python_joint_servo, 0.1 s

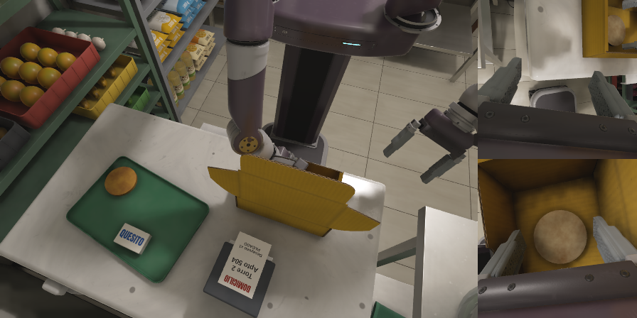R joints -12 53 27 77 72 36 40, 486 24 52, 3 57 -82, 100 -7 -1, 94. L joints 35 18 46 112 101 36 35, 380 259 127, 47 -37 -80, -25 -93 28, 94. Torso joints 811. Base. Camera 770 -11 682, -46 -17 -87, -30 95 -3
right.servo_j([-0.201, 0.928, 0.469, 1.350, 1.257, 0.621, 0.702])
right.gripper.move(0.094)
left.servo_j([0.615, 0.308, 0.805, 1.953, 1.763, 0.621, 0.608])
left.gripper.move(0.094)
torso.move(0.811)
base.move(0.000, 0.000, 0.000)

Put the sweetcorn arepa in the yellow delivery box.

right.servo_j([-0.188, 0.792, 0.452, 1.460, 1.203, 0.634, 0.774])
left.servo_j([0.615, 0.307, 0.805, 1.953, 1.764, 0.621, 0.607])
